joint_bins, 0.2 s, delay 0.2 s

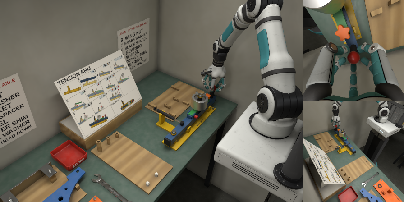R joints 44 39 104 0 37 31, 443 -363 134, 0 0 -100, 27 -96 0, 44, tips 0 -30 147, 29 -10 146, 18 25 146, -17 24 146, -28 -9 146. Torso joints 834. Base. Camera -17 802 953, 49 -62 -61, -78 -63 2

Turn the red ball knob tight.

128 127 129 129 126 47 72 128 128 128 128 128 128 128 128 128 128 128 128 128 128 128 128 128 128 128
